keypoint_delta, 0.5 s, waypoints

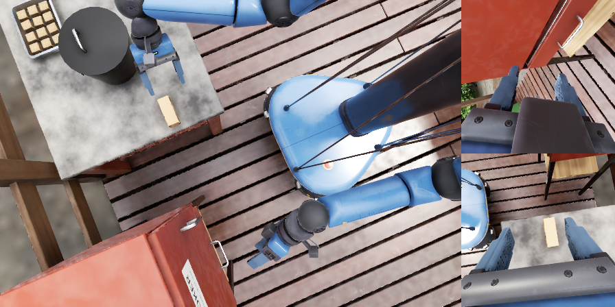R -175 780 246, 14 83 -54, -91 -11 -40, 77. L 74 852 -224, -55 61 -57, 39 79 47, 57. Camera 1030, 0 100 7, 100 0 0

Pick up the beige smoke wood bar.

R468506545484475442467496510 L478529493465472487459458531
